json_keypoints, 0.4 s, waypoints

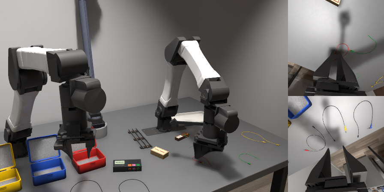R 417 -129 158, 11 1 -99, 24 97 3, 40. L 347 289 31, -2 5 -100, -61 79 5, 17. Camera 1061 -219 532, -88 36 -32, 38 93 2
{"right": {"points": [403.6, -129.9, 276.8, 409.9, -158.4, 156.6, 424.4, -100.2, 158.5]}, "left": {"points": [349.6, 282.7, 150.9, 335.8, 303.6, 32.1, 358.2, 274.3, 30.0]}}

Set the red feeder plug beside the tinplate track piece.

{"right": {"points": [403.6, -129.7, 276.7, 409.8, -158.2, 156.5, 424.4, -100.0, 158.5]}, "left": {"points": [345.2, 289.8, 134.7, 338.3, 310.4, 15.2, 360.1, 280.5, 14.5]}}
